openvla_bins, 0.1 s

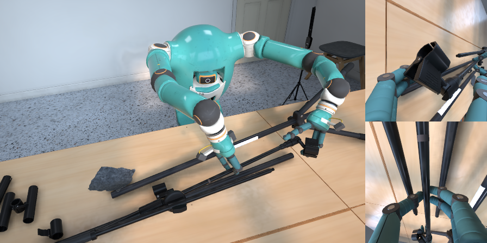R 162 150 779, 42 74 53, -39 -38 84, 6, tips 0 -12 145, 12 11 146, -12 13 146. L 415 98 851, -44 89 10, -82 -36 -45, 105, tips 0 101 129, 12 -21 146, -12 -21 147. Camera 697, -6 -81 -58

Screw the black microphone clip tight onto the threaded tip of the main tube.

128 128 128 128 128 128 0 128 128 128 128 128 128 128 128 128 128 128 128 128 128 128 208 128 128 128 128 129 129 128 128 128
